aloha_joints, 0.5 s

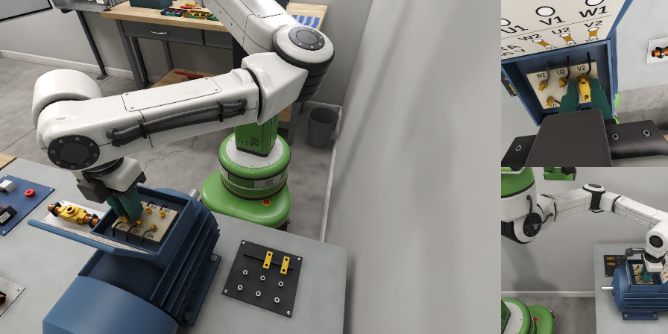R joints -65 74 92 104 -74 -92 -45, 752 77 255, 0 0 -100, 10 -100 0, 21. Torso joints 561. Base. Camera 928 402 664, -64 -27 -71, -39 92 0
[-1.134, 1.290, 1.606, 1.819, -1.291, -1.607, -0.781, 0.22, 0.561, 0.000, 0.000, 0.000]

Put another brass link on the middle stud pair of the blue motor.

[-1.246, 1.346, 1.571, 1.875, -1.356, -1.638, -0.718, 0.22, 0.562, 0.000, 0.000, 0.000]
